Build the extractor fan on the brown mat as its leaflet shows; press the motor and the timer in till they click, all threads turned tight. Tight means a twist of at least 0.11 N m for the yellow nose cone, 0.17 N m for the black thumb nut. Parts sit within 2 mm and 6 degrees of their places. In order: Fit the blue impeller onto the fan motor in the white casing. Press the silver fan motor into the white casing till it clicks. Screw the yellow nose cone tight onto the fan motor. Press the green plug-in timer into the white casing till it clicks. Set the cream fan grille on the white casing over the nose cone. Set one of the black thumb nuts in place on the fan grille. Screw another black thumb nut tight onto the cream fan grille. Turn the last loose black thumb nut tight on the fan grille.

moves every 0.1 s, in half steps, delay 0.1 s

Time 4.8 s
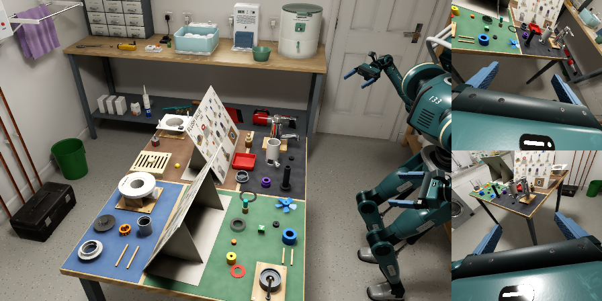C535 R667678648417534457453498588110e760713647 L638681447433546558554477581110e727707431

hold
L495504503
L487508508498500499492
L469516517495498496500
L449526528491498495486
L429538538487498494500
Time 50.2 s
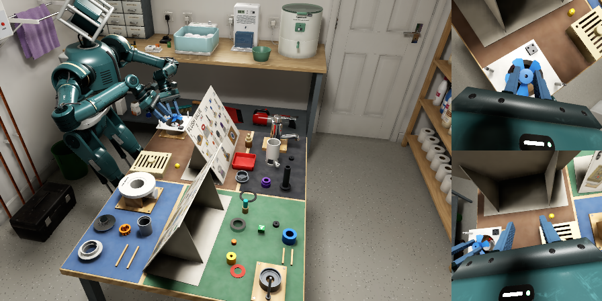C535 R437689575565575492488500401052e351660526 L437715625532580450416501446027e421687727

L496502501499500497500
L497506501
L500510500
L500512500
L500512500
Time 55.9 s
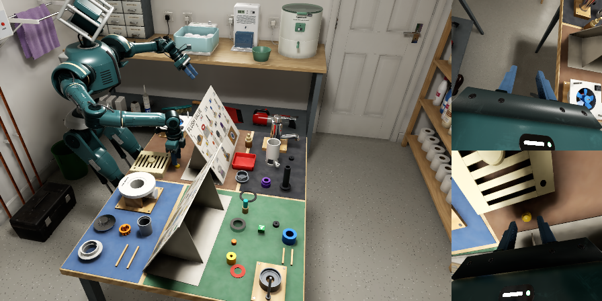C535 R447732549500600500522500598042e374665538 L461690692563575483473501404040e401670770

R500534500
R500530500
R500520500
R500508500
hold
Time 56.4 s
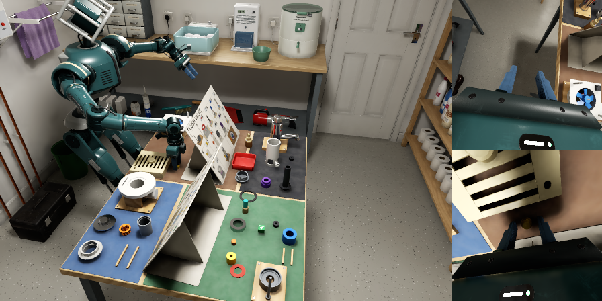C535 R447738549499600500522500598042e375668539 L461690692563575483473501404040e401670770

R500500500500500500460
R501500498500500500460
R500500500500500500465
hold
hold
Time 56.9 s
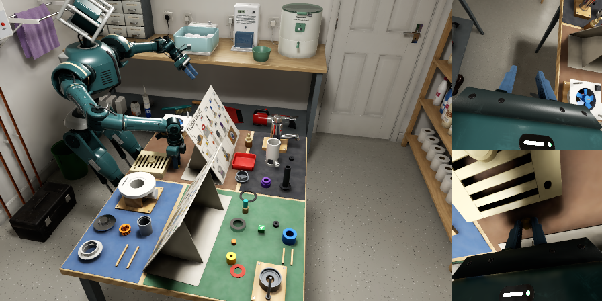C535 R447738550500600500522500598020e375668539 L461690692563575483473501404040e401670770

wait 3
R501494498
R500486500
R501474504499498496500
R501466511499496491500
R501464523495492482500
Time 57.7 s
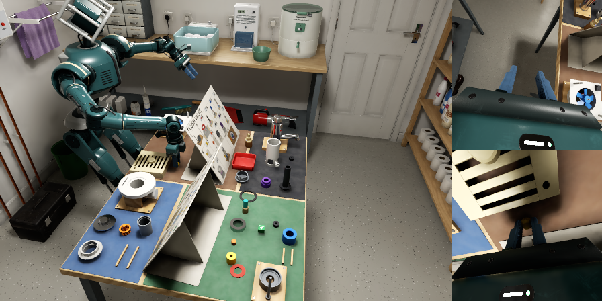C535 R447734550502600499521500598020e373665537 L461690692563575483473501404040e401670770

R502466534492488472500e464476474
R504470547489484463500e462484475
R503476558486480458500e457494476
R503480564484478453500
R502480568483478455500
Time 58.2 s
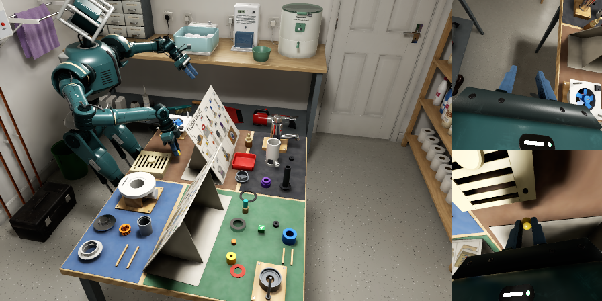C535 R448726562535593492507506600020e363662531 L461690692563575483473501404040e401670770

R499476577484476464500
R496476585486474472500
R493476594489470482500
R489476601492468493500
R486476603491468508500
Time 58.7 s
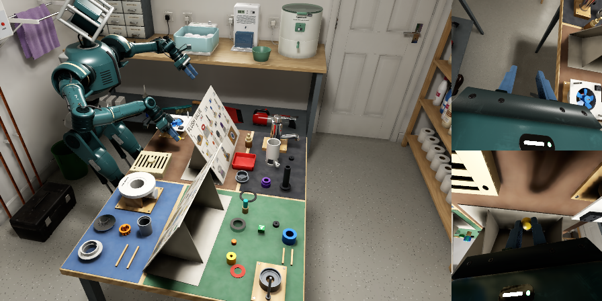C535 R446719586561579494485519597020e367663533 L461690692563575483474501404040e401670770

R486480598491470520500
R482484591490472530500
R480486582492474539500
R478488575491476548500
R477488572492476552500
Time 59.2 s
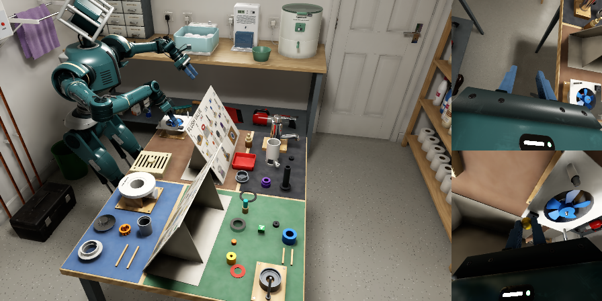C535 R441714611539592501454518587020e385657548 L461690692563575483474501404040e401670770

R479494565494478546500
R483502553498482539500
R487512536500488527500
R491518522499494516500
R497518510500498506500
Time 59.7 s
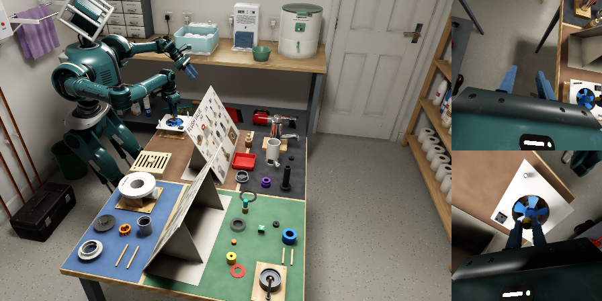C535 R436715626503600500437502577020e396657562 L461690692563575483474501404040e401670770

R499514502
R501508498500500500500
hold
hold
hold
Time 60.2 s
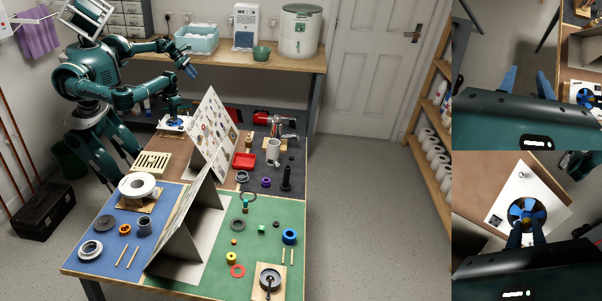C535 R436717626502600500436501577020e396658563 L461690692563575483473501404040e401670770

R500504500499500502500
R502508501
R502510501499500502500
R500508500
R500508500
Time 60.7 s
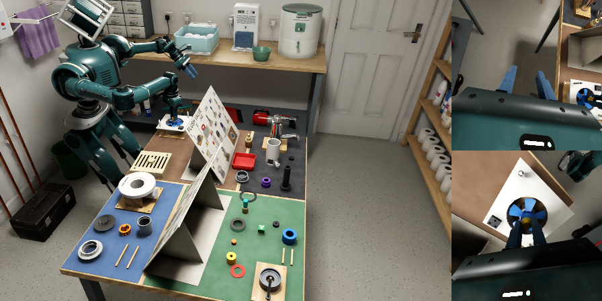C535 R436719626500600500436500577020e396659563 L461690692563575483474501404040e401670770

R500510500
R500510500
R500510500
R501508498
R501512498
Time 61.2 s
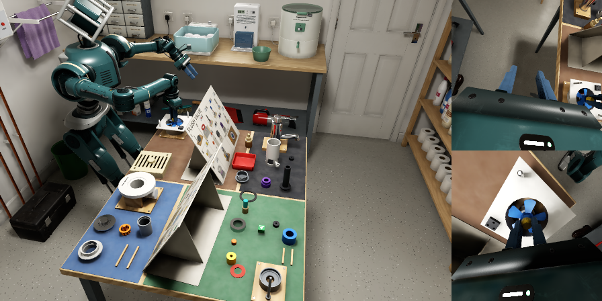C535 R436721626500600500436500577020e396660563 L460690693564575483474501404040e401670770

R500500500
hold
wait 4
R501502498
R499504497
R497506497498500499500
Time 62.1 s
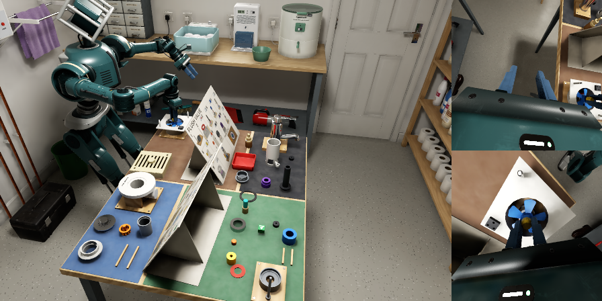C535 R436721626500600500436500577020e396660563 L461690693563575483474501404040e401670770

hold
R497506501
hold
R499508502
R501508503
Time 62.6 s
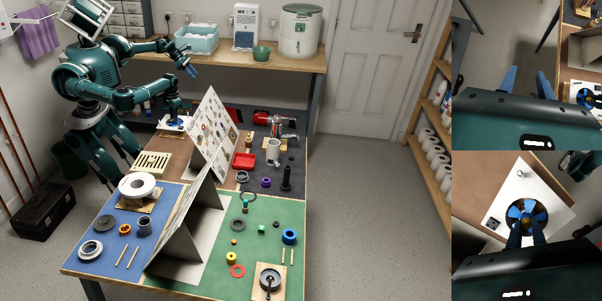C535 R436721626500600499436501577020e396660564 L461690692563575483473501404040e401670770

R504506501
R504506499
R505506497
R504506495
R502506494
R499506496
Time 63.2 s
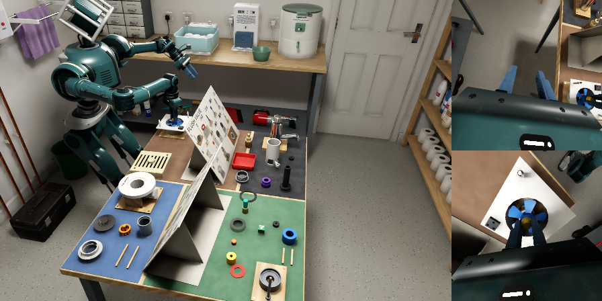C535 R436721626500600500436500577020e396660563 L460690693563575483474501404040e401670770

R497506497
R496506499
R496508501
hold
hold
R497502501500546500504
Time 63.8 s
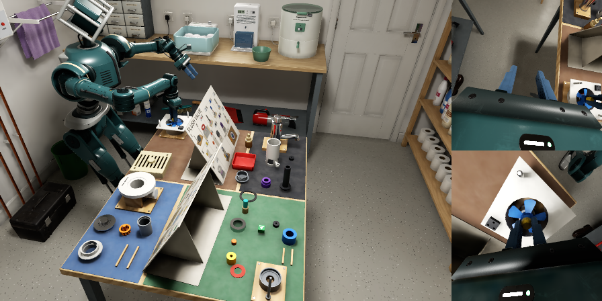C535 R436721626501600499436501577020e396660563 L461690692563575483473501404040e401670770

R497504501500594500500
R497504501502612501500
R497504501502612501500
R497504501500612500500
R497504501500612500500
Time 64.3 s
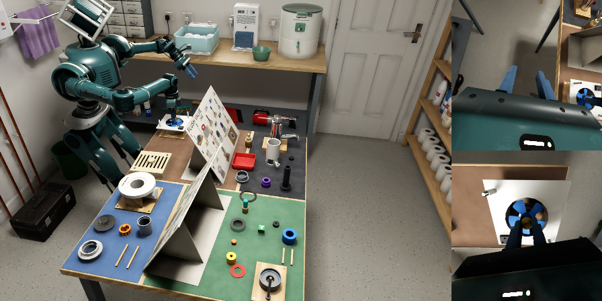C535 R436721627501600500519500598020e396661563 L461690692563575483474501404040e401670770

R497504501500612500500
R497504501500612500500
R497504501501612498500
R497504501501612498500
R499504502502612501500
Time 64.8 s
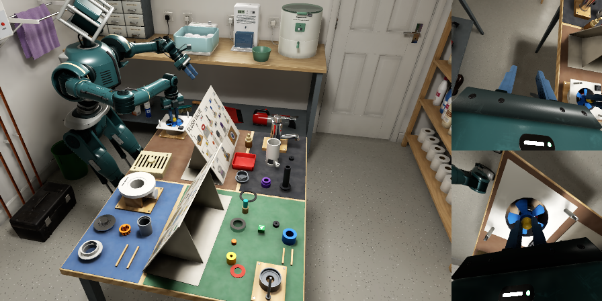C535 R436721627502600499595498531020e396662563 L461690692563575483473501404040e401670770

R499504502502612501500
R499504502501612498500
R499504502501614498500
R499504502501612498500
R498504499500612500500e500500500
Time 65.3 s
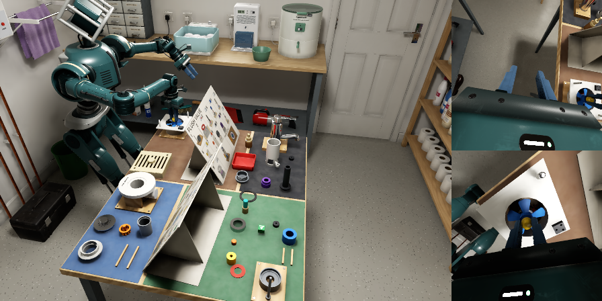C535 R436721627502600499573498431020e396664563 L461690692563575483473501404040e401670770

R498504499500614500500
R498504499500614500500
R498504499500612500500
R498504499500612500500
R498504499500612500500
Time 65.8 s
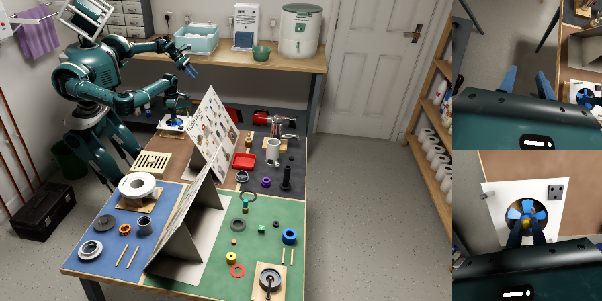C535 R436721627502600499475500403020e396665563 L461690692563575483474501404040e401670770

R498504499500612500500
R498504499498614499500
R498504499500614500500
R497504501500612500500
R497504501500604500500
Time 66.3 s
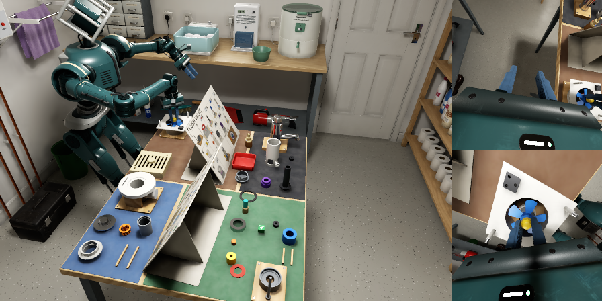C535 R436721626501600499403501476020e396667564 L461690692563575483473501404040e401670770

R497504501500564500500
R497504501500524500500
hold
hold
R500500500500500500500
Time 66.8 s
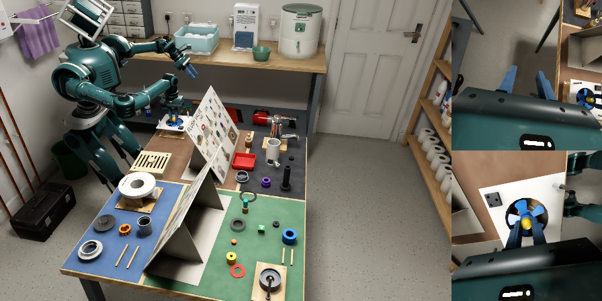C535 R436721626501600498401501516020e396667564 L461690692563575483474501404040e401670770

hold
hold
hold
R500500500500500500510
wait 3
R500500500500496500500
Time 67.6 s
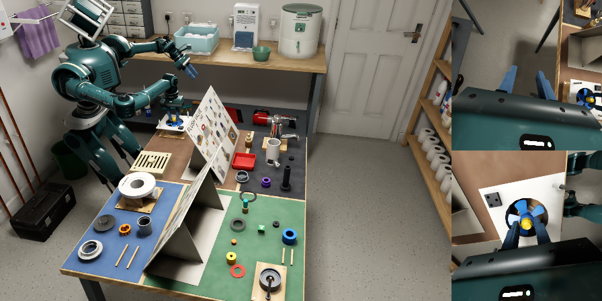C535 R436721626501600498401501516030e396668564 L461690692563575483473501404040e401670770

R500502500499458502500
R499502502501412503500
R499502502501390503500
R498502499499384502500
R500500500499384502500
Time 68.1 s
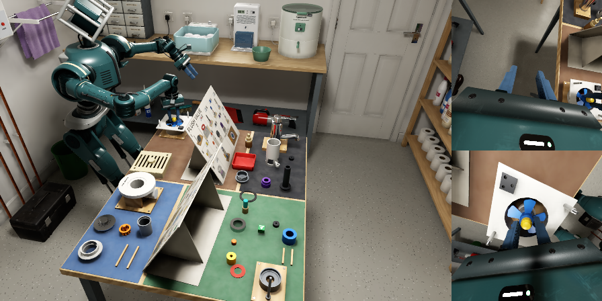C535 R436721626500600498418499442030e396666564 L461690692563575483474501404040e401670770

R500500500499384502500
R500500500500382500500
R500500500500384500500
R501500498499384502500
R500500500499384502500
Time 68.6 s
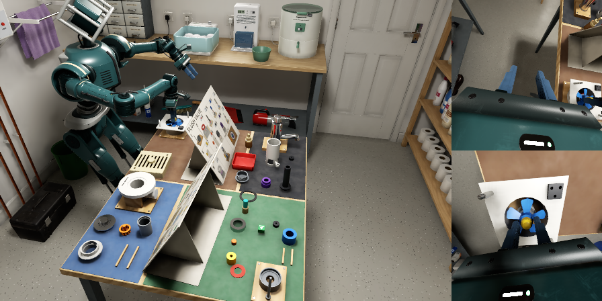C535 R436721626501600498516497401030e396665564 L461690692563575483473501404040e401670770

R500500500499384502500
R500500500499384502500
R500500500499384502500
R500500500501384503500
R500500500501384503500
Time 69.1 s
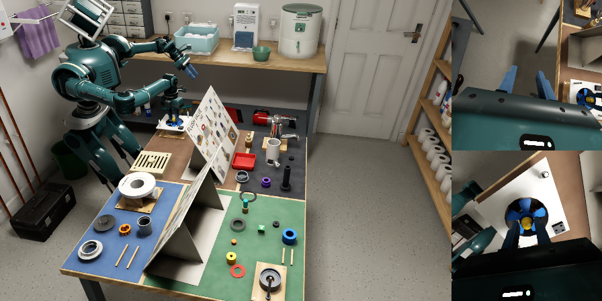C535 R436721626502600498596498471030e396663564 L461690692563575483474501404040e401670770

R500500500499384502500e499490497
R500500500499384502500
R500500500499384502500
R500502500499382502500
R500500500499382502500
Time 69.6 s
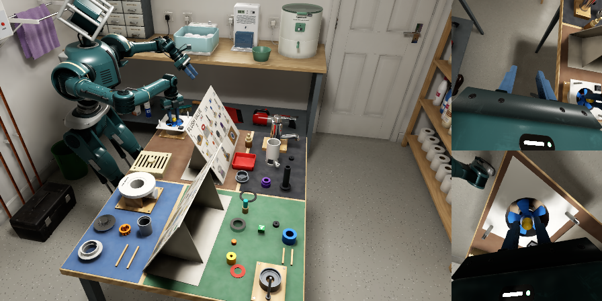C535 R436722626502600498568500573030e396661563 L461690692563575483474501404040e400670770

R500500500501384503500
R500500500501384503500
R500500500499384502500
R500500500499386502500
R500500500499400502500
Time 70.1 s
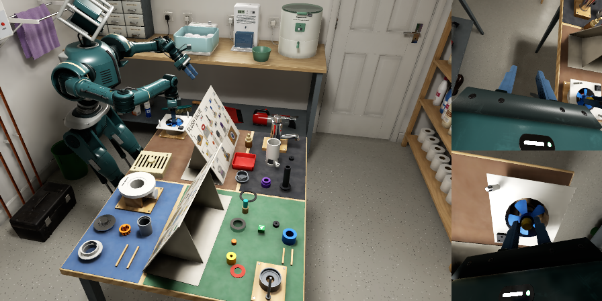C535 R436721626501600499465501594030e396661563 L461690692563575483474501404040e400670770

R500500500500420500486
R499500502500452500500
hold
R499500502500498500492
R499500502500504500500
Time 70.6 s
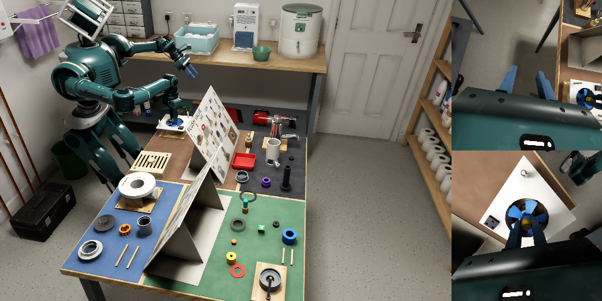C535 R436721626501600499432501573021e396660563 L461690692563575483474501404040e400670770

R499500502500538500500
R499500502501584498500
R500500500501608498500
R500500500501612498500
R500500500501612498500e499496497
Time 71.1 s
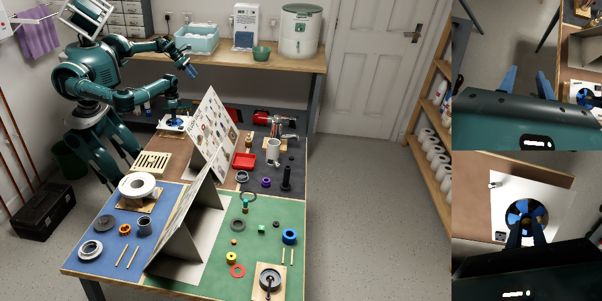C535 R436721627501600499499501600021e396661563 L461690692563575483474501404040e400670770

R500500500501614498500
R500500500501614498500
R500500500501612498500
R500500500501612498500
R501500498501614498500
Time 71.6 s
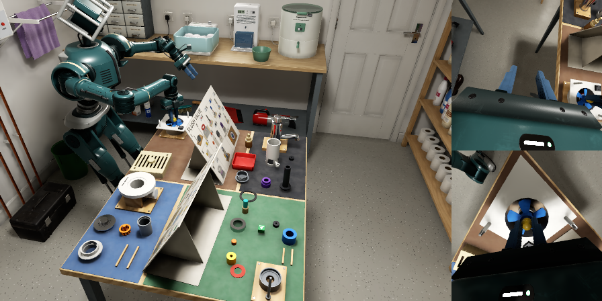C535 R436722627502600499588499548021e396662563 L461690692563575483474501404040e400670770

R501500498501614498500
R499500497499612497500
R499500497499612497500
R499500497501612498500
R499500497501614498500
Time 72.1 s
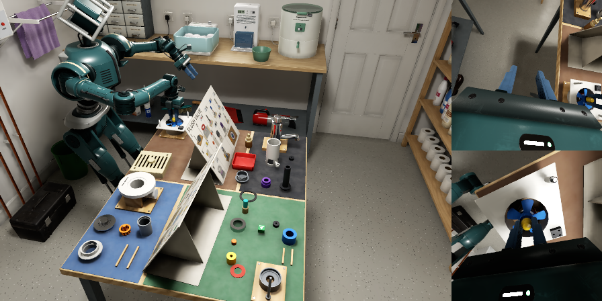C535 R436722627501600499584498445021e396664564 L461690693563575483474501404040e400670770

R498500499499614497500
R498500499498612499500e503498503
R498500499498612499500
R496500499499614497500
R496500499501614498500
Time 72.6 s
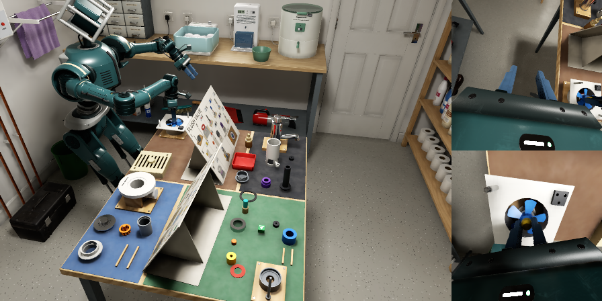C535 R436722627501600498490498401021e396665564 L461690692563575483473501404040e401671770

R496500499500612500504
R498500499500612500500
R497500501500612500500
R497500501500612500500
R497500501501612498500
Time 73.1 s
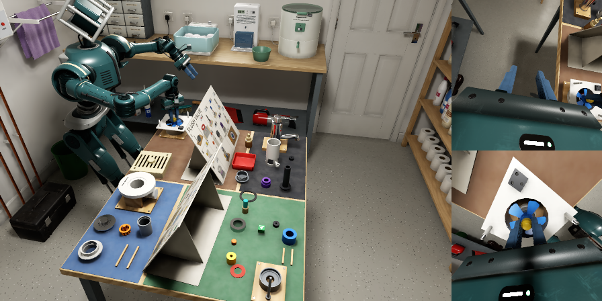C535 R436722626500600498408500462021e396667564 L461690692563575483473501404040e401671770

R497500501501610498500
R497500501500574500500
R497500501500528500500
hold
hold
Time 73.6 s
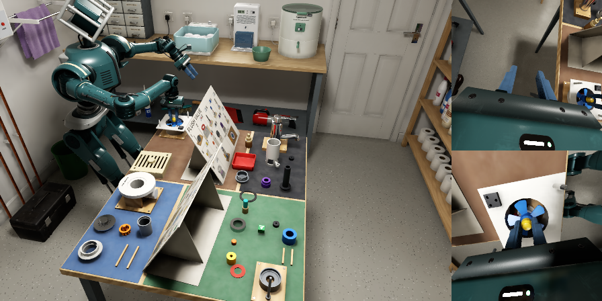C535 R436722626500600499401501516021e396668564 L461690692563575483473501404040e401671770

R499500502500500500510
hold
hold
hold
R500500500500496500500
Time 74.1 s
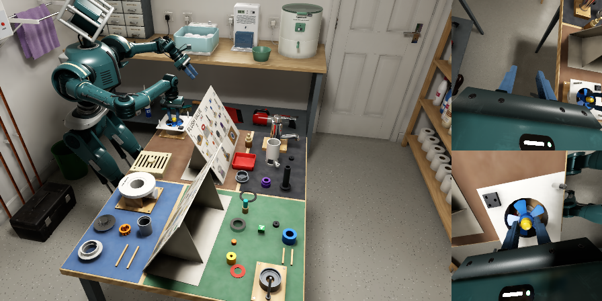C535 R436722627500600499401501516031e396668564 L461690692563575483473501404040e401671770

R500498500500458500500
R500496500500412500500
R500496500502390501500
R500498500501386503500
R501500498499384502500
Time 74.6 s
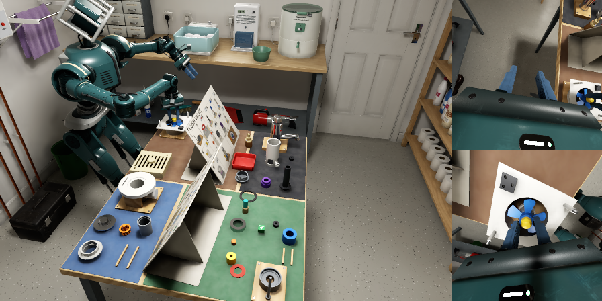C535 R436721627500600499418500442031e396667564 L461690692563575483473501404040e401671770

R500500500500384500500
R500500500500384500500
R500500500499384502500
R500500500501382503500
R500500500502382501500
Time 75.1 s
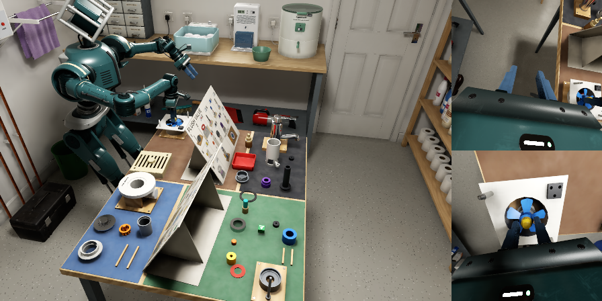C535 R436721627500600499516499401031e396665564 L461690692563575483474501404040e401671770

R500500500502384501500
R500500500499384502500e503488503
R500500500499384502500
R500500500502384501500
R500500500502384501500
